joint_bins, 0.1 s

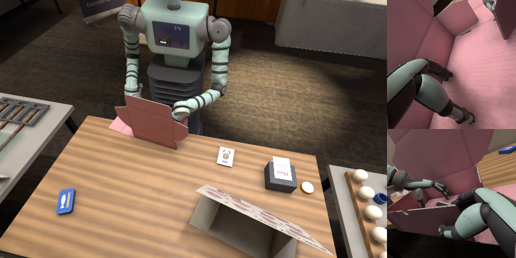R joints -17 16 -19 110 86 -33 13, 324 -70 825, 9 94 -33, 100 -10 0, 25, tips 13 23 103, 18 61 105, 3 61 105. L joints 22 12 -28 95 52 -78 5, 442 36 794, 1 -1 -100, -61 79 -2, 74, tips 13 4 104, 18 -82 105, 3 -83 105. Torso joints 291. Base. Camera 1068 286 1689, -62 -9 -78, -19 98 4

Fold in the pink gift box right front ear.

127 127 128 128 126 128 129 68 128 129 128 128 127 128 128 127 128 128 128 128 128 128 128 128 228 128 128 128 128 128 128 128 128 128 128 128 128 128
